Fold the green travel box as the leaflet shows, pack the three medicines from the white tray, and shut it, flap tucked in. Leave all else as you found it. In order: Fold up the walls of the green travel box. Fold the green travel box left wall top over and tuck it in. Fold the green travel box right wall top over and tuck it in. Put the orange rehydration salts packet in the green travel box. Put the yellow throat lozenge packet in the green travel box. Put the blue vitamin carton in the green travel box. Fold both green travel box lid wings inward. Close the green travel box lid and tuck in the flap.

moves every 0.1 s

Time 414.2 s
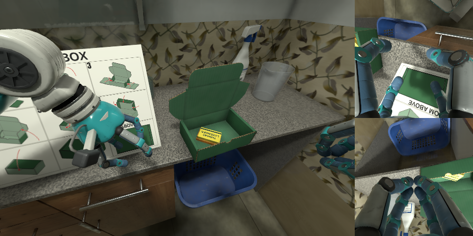C541 R561545278509591540432476569007t500490623i510500627m500510623r490500623e611531223 L474564295538592505462521410052t500533624i548500623m500467623r452500623e395536258 E512542

L477500500499502497500e497508471
L471501499499502497500e497508466
L464502497499502497500e497507461
L457504494500502498500e497505457
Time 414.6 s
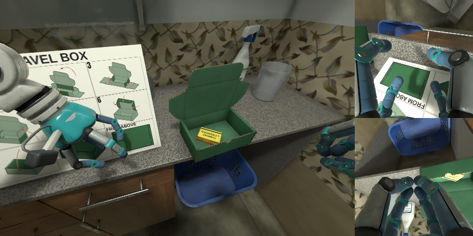C541 R561545278509591540432476569007t500490623i510500627m500510623r490500623e611531223 L460565294543590502460521411052t500533624i548500623m500467623r452500623e393539243 E512542

L453506491501501498500e497502454
L450506486e498500454
L448505482501501500500e499497455
L448504479e500495457
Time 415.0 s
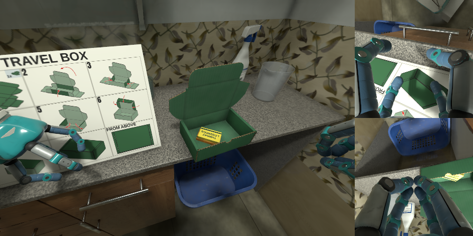C541 R561545278509591540432476569007t500490623i510500627m500510623r490500623e611531223 L438568288544590503459523412052t500533624i548500623m500467623r452500623e392539223 E512542

L452503478501501502500e500493462
L457502477e501492467
L465501479501501502500e501493472
L474500483e501494480
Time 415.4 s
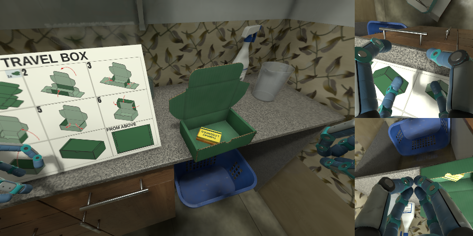C541 R561545278509591540432476569007t500490623i510500627m500510623r490500623e611531223 L420569279542591503458523412052t500533624i548500623m500467623r452500623e392536208 E512542

L484499489500500502500e500496488
L493499495e500498495
L498499499
hold
hold
